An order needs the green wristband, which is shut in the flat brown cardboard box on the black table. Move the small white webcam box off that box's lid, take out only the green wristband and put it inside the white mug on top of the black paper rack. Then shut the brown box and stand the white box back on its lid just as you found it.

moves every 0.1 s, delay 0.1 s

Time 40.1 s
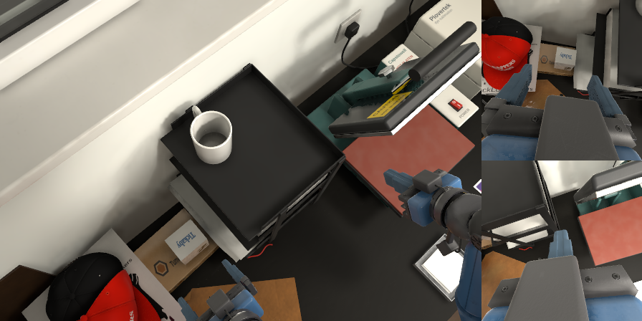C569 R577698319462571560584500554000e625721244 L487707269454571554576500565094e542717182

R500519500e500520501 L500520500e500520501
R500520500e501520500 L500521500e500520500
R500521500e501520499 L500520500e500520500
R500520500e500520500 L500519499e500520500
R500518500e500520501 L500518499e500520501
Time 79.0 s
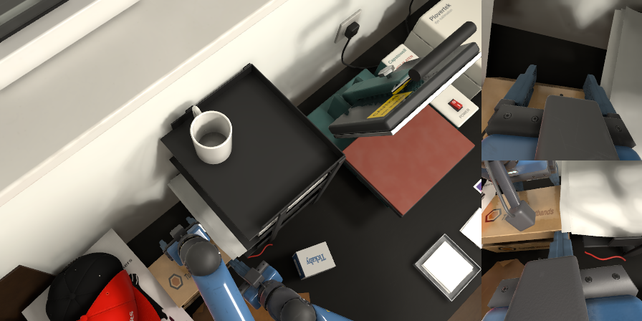C569 R499773287439556556568500574000e606768229 L462775306463584540573500568080e523734213

L498463491
R500497500500500501500 L500456487
R499495501501500501500 L502455482501500501460
R499494501502500501500 L509466473504501503460
R498494501502500502500 L516480464506501506460
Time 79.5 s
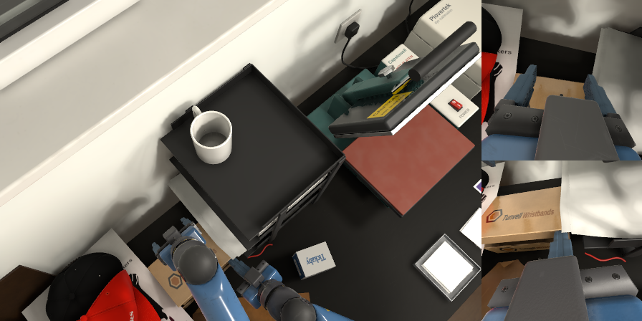C569 R499771287438554557567500574000e606768229 L462754299462582542574500568080e523738209

R498493502502500502500 L521492459507501507500
R498493502502500502500 L524499458508501508460
R498493502 L525503457509501508460
R498494502501500501500 L526504457509502508460
R499496502501500501500 L525505457509502508500
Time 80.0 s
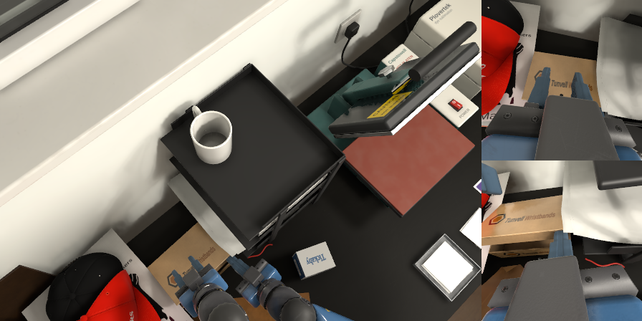C569 R498768288437551558567500574000e605768230 L474751276452569555575500566023e536762188

L524508459509501508500
L521520467508501506500
L516534476505501505500
L509542489503501503500
R500500500 L503544500
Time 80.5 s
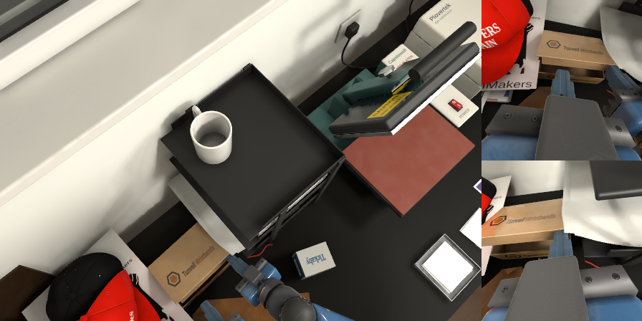C569 R498767289436550559567500574000e605768230 L484760259447556564577500564000e549774166

L497534507
L493519509
L494507507
hold
hold
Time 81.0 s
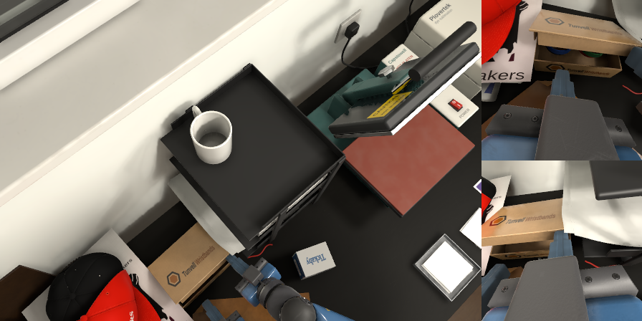C569 R497767289436550559567500574000e605768230 L483774262447554565577500564000e552775161

hold
hold
L493499504
L485497509
L483498512
L485499513
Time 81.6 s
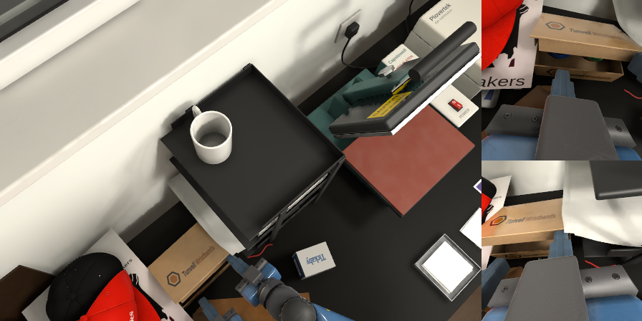C569 R498767289436550559567500574000e605768230 L479774264447554565577500564000e549774165

L489499512
R502499499 L491497510
R509498493 L494491509501500501500
R518496486 L496484510502500502500
R529488483 L496480511503500503500
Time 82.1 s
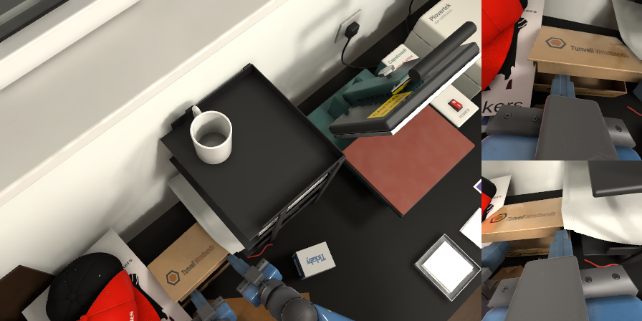C569 R499767288436550559567500574000e606768229 L474772270446554565577500564000e545772170

R538481484 L494477513505500504500
R544478490499501499500 L491475515507500505500
R547478500498503499500 L489475517507500505500
R548482513497504498500 L487476520505500504500
R547487525496505496500 L486477522503500503500
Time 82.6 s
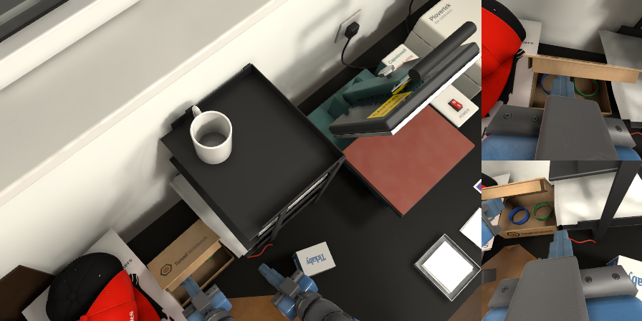C569 R523757282438552559569500572000e620774225 L469759279442542570577500564000e541768178

R546490531495506496500 L486480523
R546491532495506496500 L485483523499500499500
R546490532496506495500 L484486523496500497500
R546490532496506495500 L484489522494500496500
R546490532495506496500 L491491515495500496500
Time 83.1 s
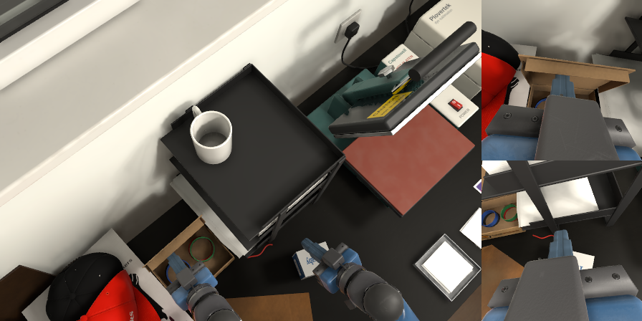C569 R548751299449561560576500565000e622773232 L460749292443544569577500564000e531758192

R546490531495506496500 L500494506495502497522
R544490530496506496500 L509500498491509502500
R541491527496505496500 L515505494486516508500
R532493521497504497500 L515509495483520510500
R522495515498503498500 L512511498481522511500
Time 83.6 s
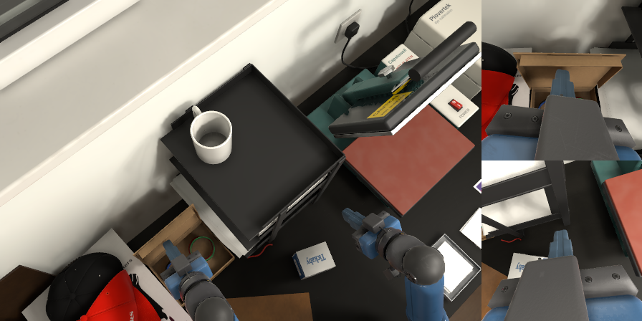C569 R570747313458569559582500558000e623771242 L462748293450554568584511553000e530756194

R511498508 L510511500481522511500
R503499502 L510512500481522511500
L510511499481522511500
L510510499481523511500
L510511499481523510500
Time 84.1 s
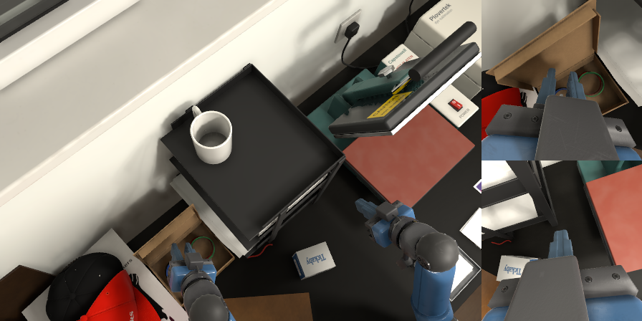C569 R576745317461571559583500555000e623770245 L469755293467570563590543500022e527752198

L509511499482522511500
L509511499482522511500
L510511499481522511500
L509510498482522511500
L507509498483520510500
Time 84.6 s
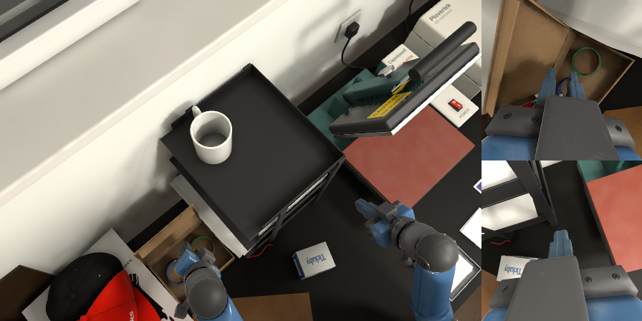C569 R576745317461571559583500555000e623770245 L473761292474583549572551452022e526748202

L506507498487515508500
L504504499491510505500
L502502499495505502500
hold
L500500500
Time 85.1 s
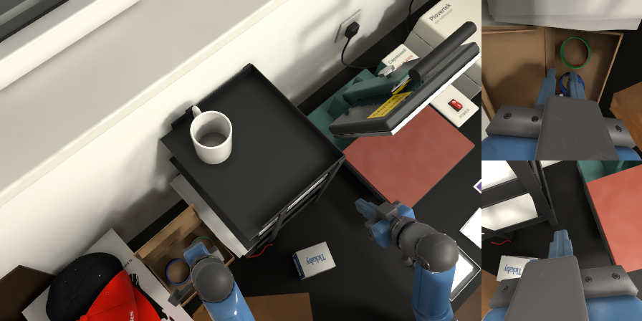C569 R576745317461571559583500555000e623770245 L476764292474589537550545426022e527745206

hold
L500500499
L503502495498499498500
L506506490495497496500
L510509484491496493500
L513511480488495491500
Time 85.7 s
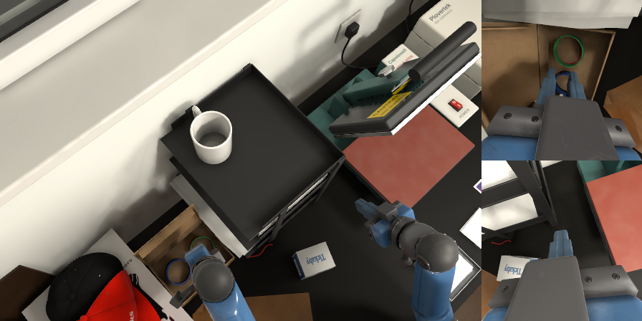C569 R576745317461571559583500555000e623770245 L478766288477592532554539426022e527745206

L514512478487494490500
L514513478487494490500
L511517482490495492500
L508521487493496494500
L505522493
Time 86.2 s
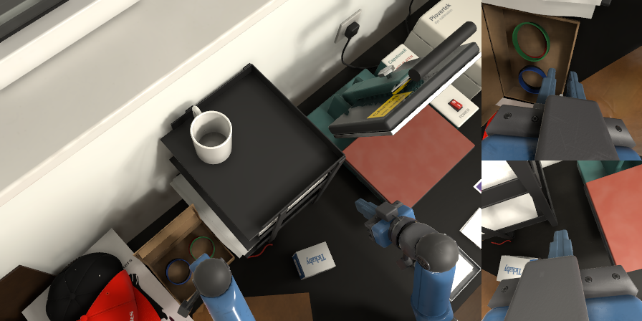C569 R576745317461571559583500555000e623770245 L485775278491599510566513426022e527744207

L501517498
L500510500
L500503500500500500500
hold
L500499500500500500497
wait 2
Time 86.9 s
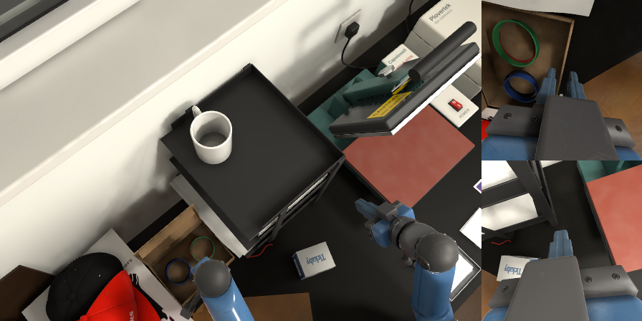C569 R576745317461571559583500555000e623770245 L485781277493599508567510427022e527745206

hold
L500500500500500500497
hold
L500500500500500500497
hold
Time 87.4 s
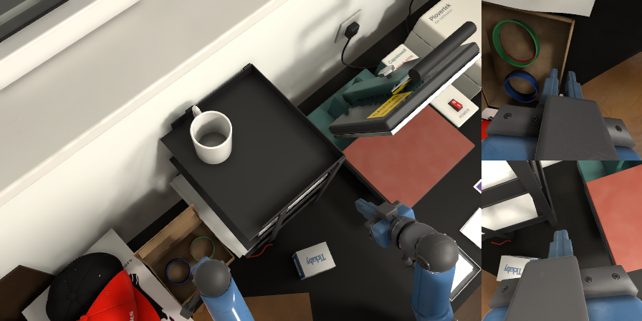C569 R576745317461571559583500555000e623770245 L485781277493599508567510427016e527745206

L501499499500500500497
hold
L500500500500500500497
hold
hold
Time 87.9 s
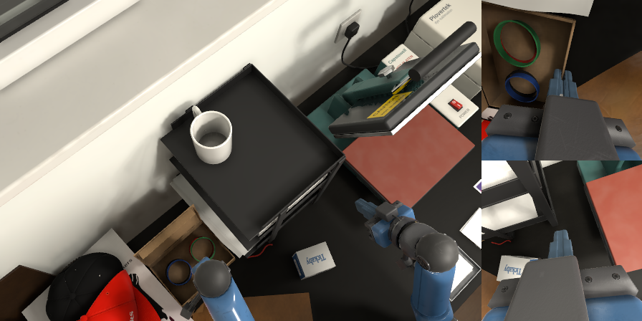C569 R576745317461571559583500555000e623770245 L485781277493599508567510427005e527745206

L497500503
L494500505
L493500506
L493499507500499500500
R500500500 L493499507
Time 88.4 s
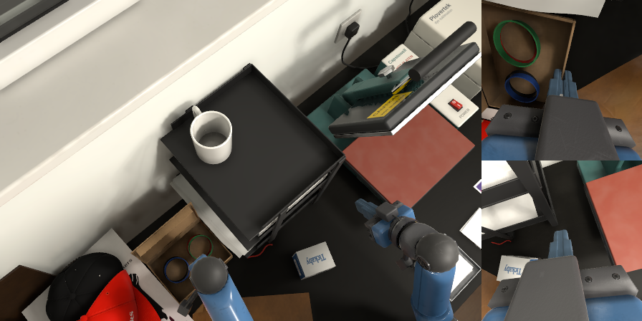C569 R576745317461571559583500555000e623770245 L483781279493599508567510427005e526743207

L493499507
L493499507
L493499506
L493500506
L494500507500499500500
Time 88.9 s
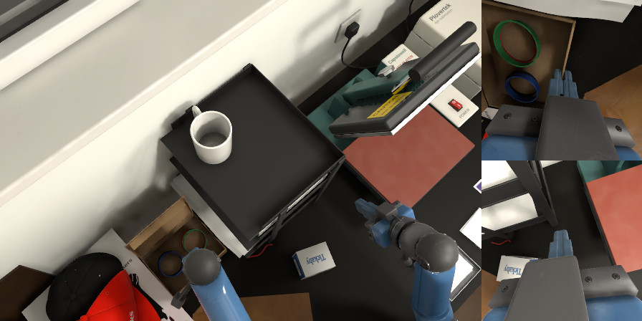C569 R576745317461571559583500555000e623770245 L480781282493600507568510427005e523737210

L494499507
L494499506500499501518
hold
L499499501501500500500
hold
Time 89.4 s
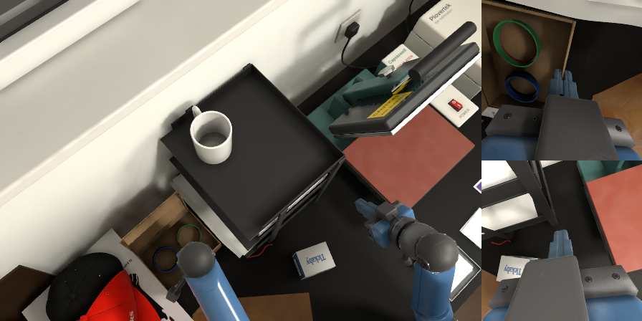C569 R576745318461571559583500555000e623770245 L476781286492599507569510428010e521732213

L500498499
L500490500
L500481501
L497475506503502503500
L493475512506504506500
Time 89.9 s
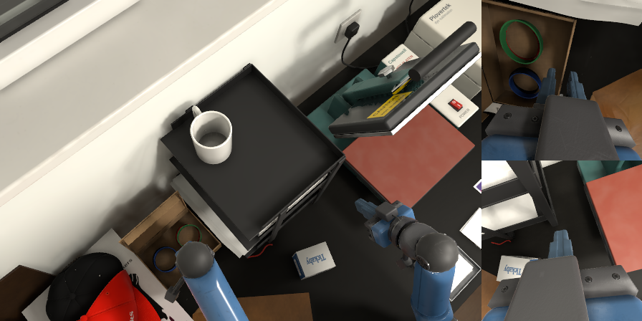C569 R576745318461571559583500555000e623770245 L476775286492599508569511428023e521731213

L489480518510505508500
L486486522512506509500
L486490522512507510500
L487491520511507510500
L490492515509505507500
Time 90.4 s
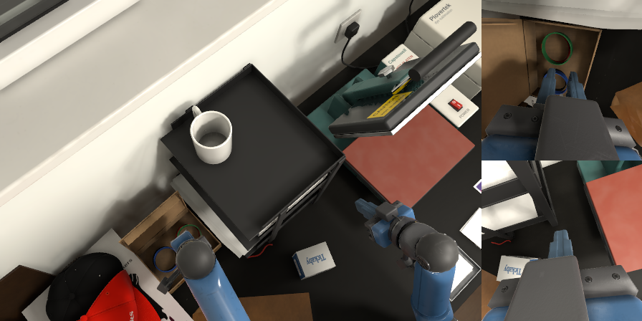C569 R576745317461571559583500555000e623770245 L470767296480594527558533426023e521732213

L493494511507503505500
L497497505
hold
L500499500
hold
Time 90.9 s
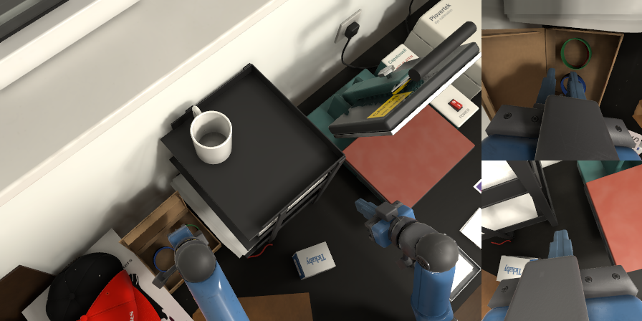C569 R576745317461571559583500555000e623770245 L467764301474589537551545427023e522733212

L501501499
L507507496498500499500
L513515493496500497500
L519523490494500496500
L520528489493500495500
L512529495
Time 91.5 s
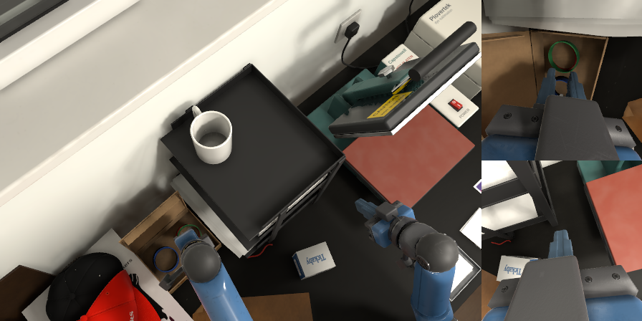C569 R576745317461571559583500555000e623770245 L472771298478592532552539424023e524736212

L502526502498500499500
L497520505
L497513504
L499506502
hold
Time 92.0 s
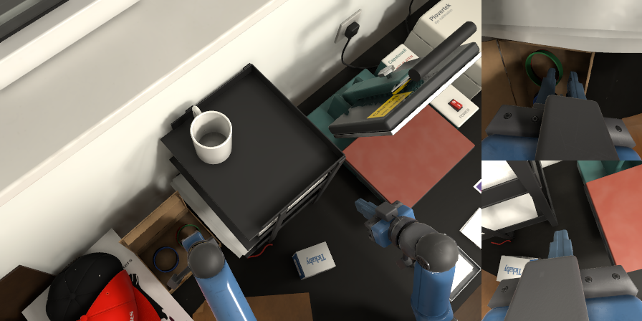C569 R575745318461571559583500555000e623770245 L474784298480594528554534423023e524736212

L500500500
L500500500500500500497
hold
hold
hold
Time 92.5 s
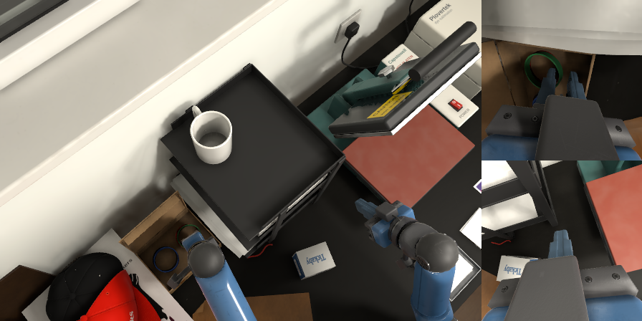C569 R576745317461571559583500555000e623770245 L474784298480594528554534423023e524736212

L500500499500500500497
hold
L500500500500500500497
hold
L500499500500500500497
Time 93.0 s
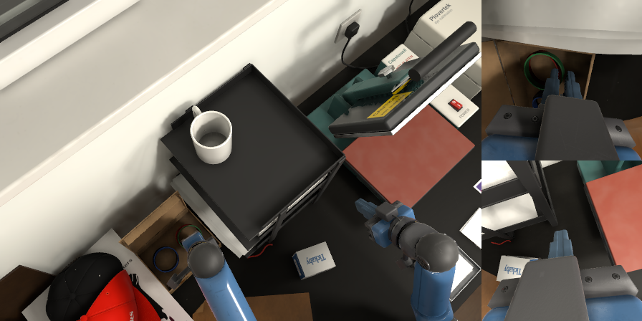C569 R576745317461571559583500555000e623770245 L474784298480594528554534423014e524736212

hold
L500499500500500500497
hold
hold
hold
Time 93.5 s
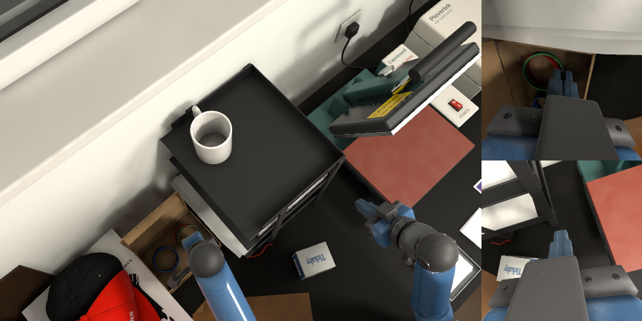C569 R576745317461571559583500555000e623770245 L474784298480594528554534423007e524736212

L501491499500500500497
L502481498
L503474497
L503470497501500500508
L502467496502498500500
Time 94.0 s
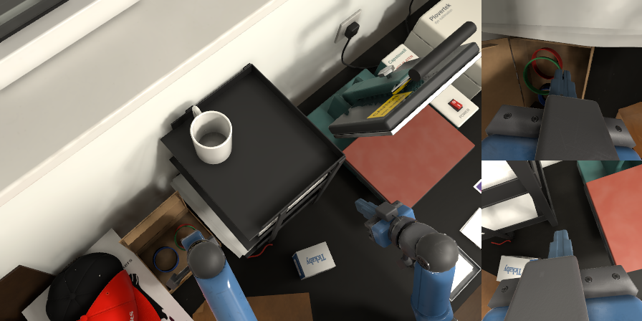C569 R576745317461571559583500555000e623770245 L475775297480594528554534423001e525736212

L501479497502498499500
hold
L500500500
hold
L500500500500500500518
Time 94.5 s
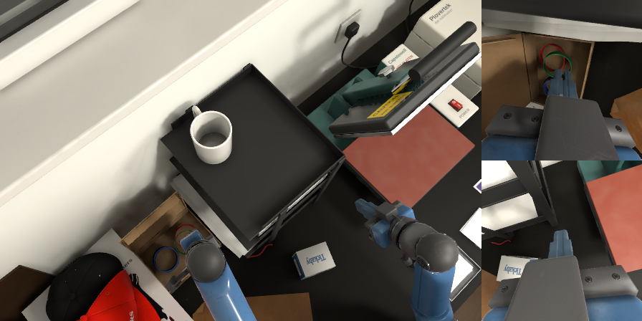C569 R576745317461571559583500555000e623770245 L475768296480593530555536425004e524736212

hold
hold
hold
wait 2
L493504505502502501500
L485509511503503503500
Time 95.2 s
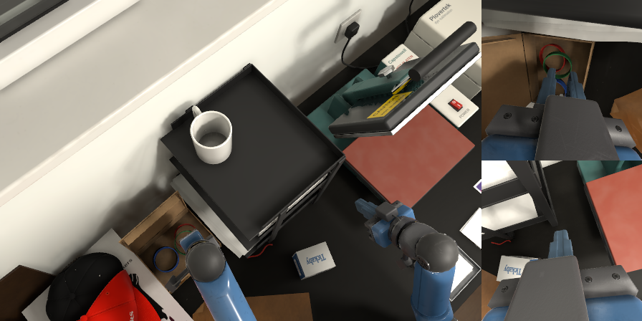C569 R576745317461571559583500555000e623770245 L475768297480593530555536424022e524736212

L479515515504504504500
L476519518505505505500
L481522516
L489521512
L495517509
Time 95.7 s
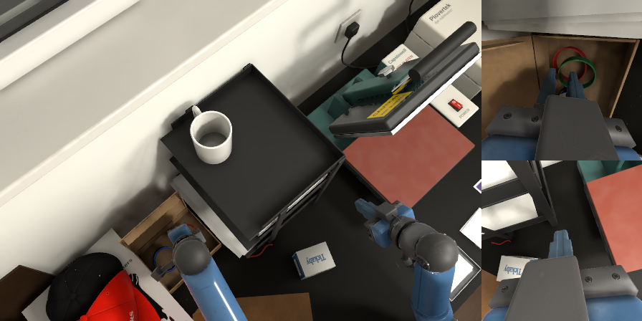C569 R575745317461571559583500555000e623770245 L465780305477590537548543423022e519727215

L497512506
L499506503
hold
hold
L500499500500500500497
hold
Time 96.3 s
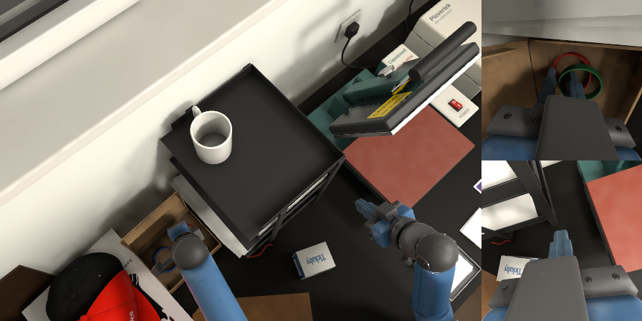C569 R576745317461571559583500555000e623770245 L464783307477590537548544424022e518723217

hold
hold
L500500499501500500497
hold
L500500499500500500497
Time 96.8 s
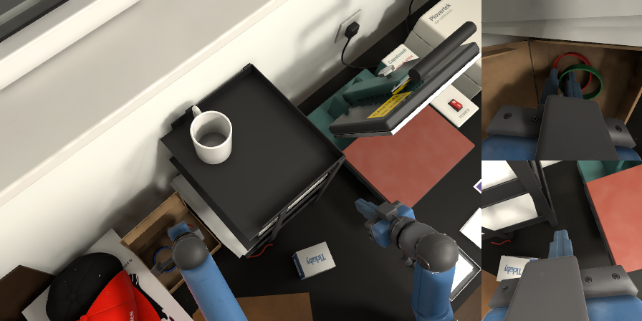C569 R576745317461571559583500555000e623770245 L464783307477590538548544424016e518724216

hold
L500500500500500500497
hold
L500499500500500500497
hold
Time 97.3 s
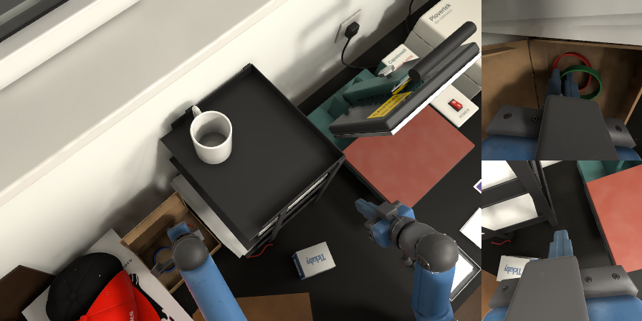C569 R576745317461571559583500555000e623770245 L464783307477590538548544424009e518724217

hold
hold
L502496500
L503489500
L503485500500500500507
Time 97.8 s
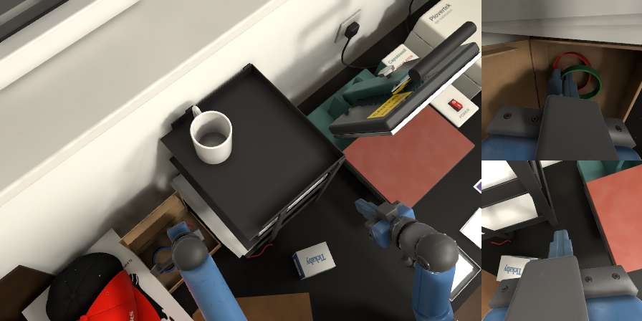C569 R576745317461571559583500555000e623770245 L464782307477590537548544424006e519724217

L503481499
L504474497
L503467495501500501500
L502460494503500502500
L500454493505500503500
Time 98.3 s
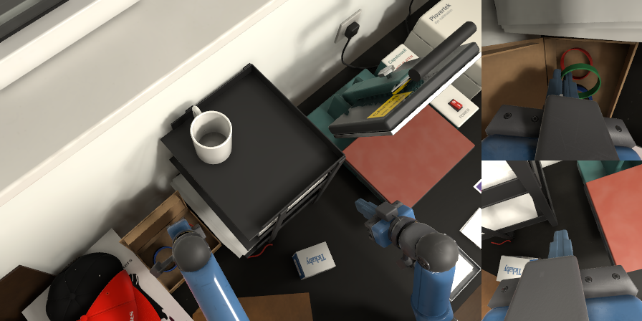C569 R576745318461571559583500555000e623770245 L466769306477589538547545424006e520728215

L499449492508500505500
L498446492510499506500
L498444494510499506500
L498443496509500506500
L499443498508501505500
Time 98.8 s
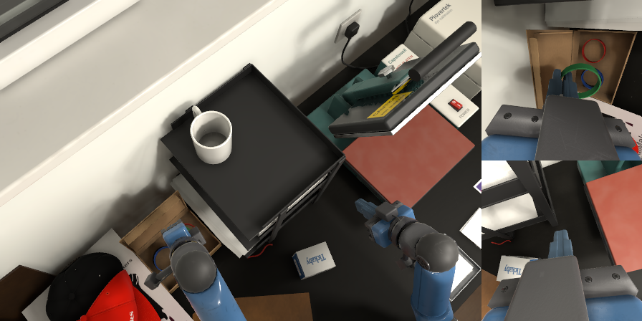C569 R576745317461571559583500555000e623770245 L465741302468580551543560432006e521733212

L501444500506502504500
L502445503504502502500
L503444505502502501500
L504444506502503501500
L504445506502503501500
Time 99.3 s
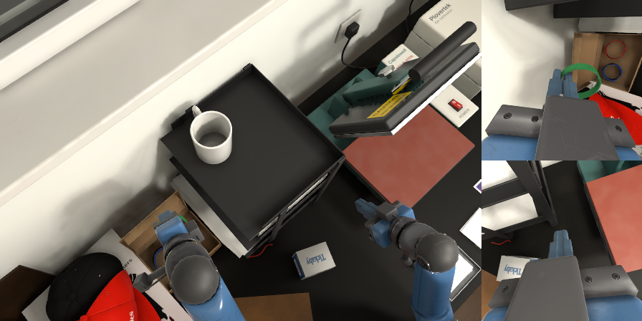C569 R576745317461571559583500555000e623770245 L466708303465572560537569437006e517718218

L505446507502503501500
L507446510502504501500
L514450517503505502500
L522456524505505502500
L531468531506505503500
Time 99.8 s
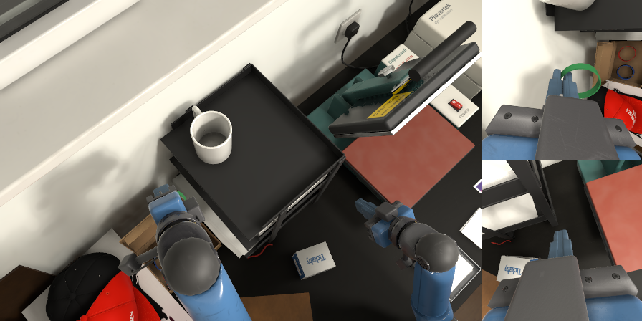C569 R575745317461571559583500555000e623770245 L470681308468569565531572438006e516700223

L536479536507505503500
L537487538507504503500
L535492536506504503500
L527495527505504502500
L518497518504503501500
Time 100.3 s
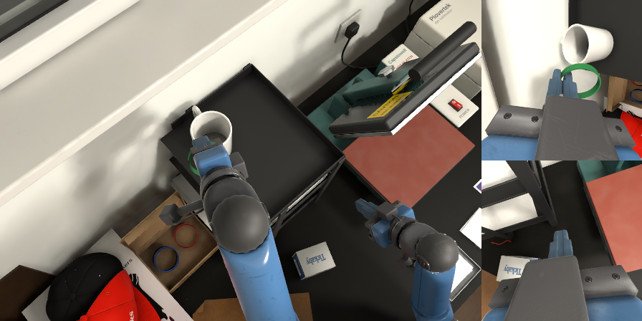C569 R576745318461571559583500555000e623770245 L490670329471559575521581445006e529690231

L509498509
hold
hold
hold
L496502507
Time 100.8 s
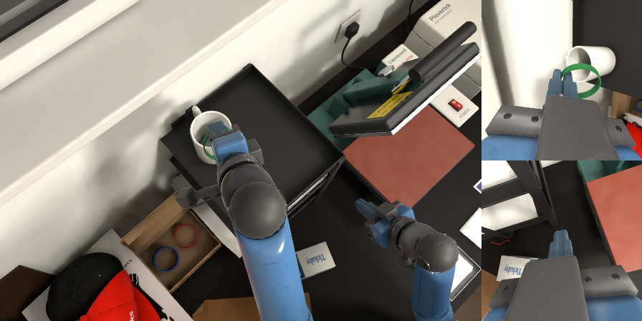C569 R575745317461571559583500555000e623770245 L493670332472557577520582446006e530690231

L493505516
L490507521
L489510523
L492514518
L495518511
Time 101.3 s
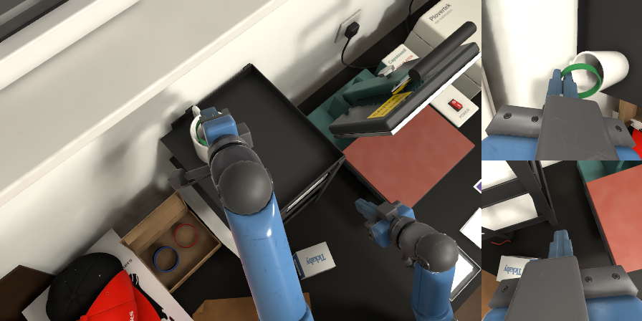C569 R576745318461571559583500555000e623770245 L489674342472557577520582446006e530680231

L497520507
L498519504
L499519502
L500517501
L500516500
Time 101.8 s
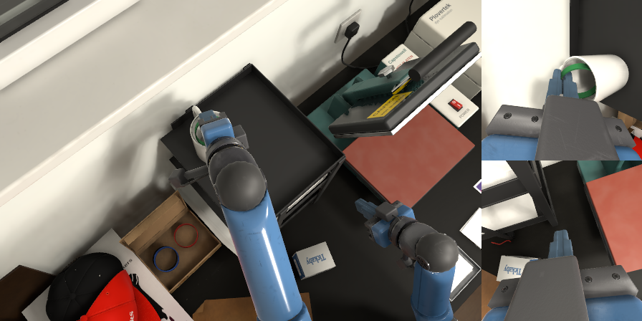C569 R576745317461571559583500555000e623770245 L488684345472557577520582446006e529683231

L500513500500499500510
L500508500500499500508
hold
hold
L500498499
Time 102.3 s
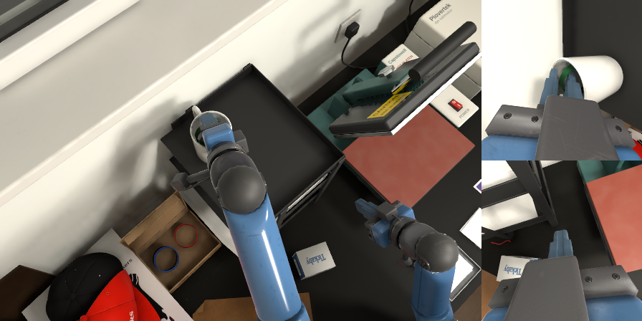C569 R576745318461571559583500555000e623770245 L488689345471557577520582447014e530688231

L502495494
L504492488
L506491485
L506490485
L505490486
